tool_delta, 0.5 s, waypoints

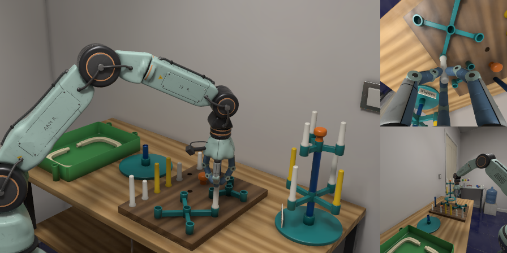R 90 678 1237, -2 100 3, 17 -3 98, 8, tips 0 -10 145, 11 6 145, -11 7 146. Base. Camera 821, 1 38 93, 100 -2 0

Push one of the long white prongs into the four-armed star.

R499499517500500500511t500523485i471484477m531483475 B500500500
